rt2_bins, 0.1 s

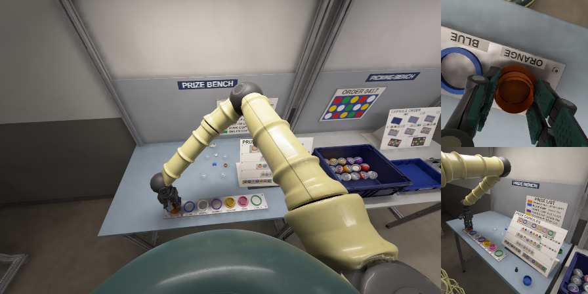R 494 178 43, -1 -1 -100, 7 100 -1, 44. Base. Camera 130 -14 827, 69 -12 -71, -17 -99 0

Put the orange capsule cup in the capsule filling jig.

0 128 128 127 128 128 128 125 128 128 128
